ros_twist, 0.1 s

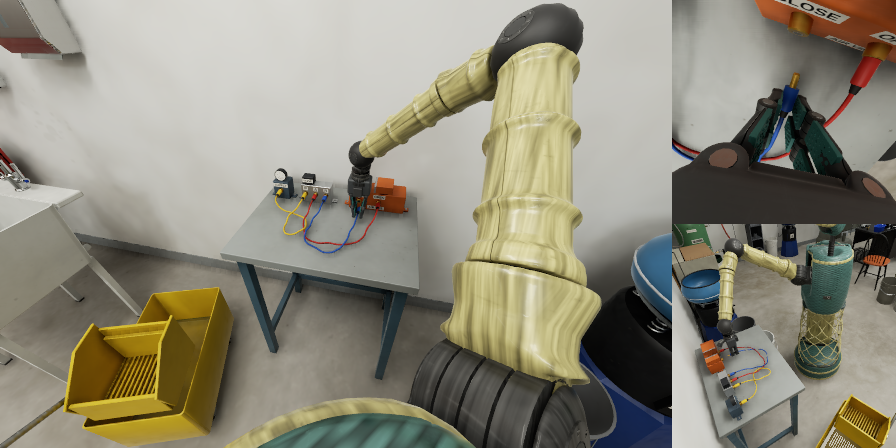R 662 -627 57, 1 -1 -100, -81 -59 0, 15. Base. Head -40 39. Camera 117 -58 628, 59 -50 -63, -64 -77 0

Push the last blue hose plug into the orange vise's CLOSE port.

twist: {linear: {x: 0.010, y: -0.004, z: 0.002}, angular: {x: 0.00, y: 0.00, z: 0.00}}
gripper: {position: 0.000}
cmd_vel: {linear: {x: 0.000, y: 0.000}, angular: {z: 0.00}}
head: {pan: 0.00, tilt: 0.00}
